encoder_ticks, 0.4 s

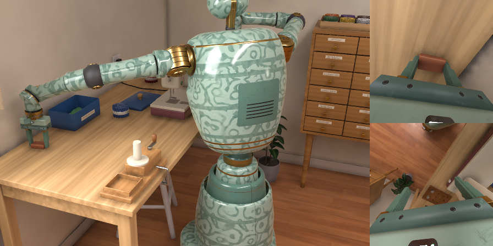R joints 120 52 -96 116 -114 112 -153, 464 -227 228, 0 0 -100, 1 100 0, 110. L joints 67 83 -86 38 136 -80 -62, 307 774 17, -1 0 -100, 57 82 0, 59. Torso joints 224. Base. Camera -1335 834 804, 83 -37 -41, -40 -92 0
3415,2644,953,3364,750,3324,303,110,2808,2997,1073,2482,3597,1134,1343,59,224,0,0,2048

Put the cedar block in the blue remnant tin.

3415,2644,953,3363,750,3324,303,110,2894,3069,1143,2621,3507,1016,1489,49,224,0,0,2048
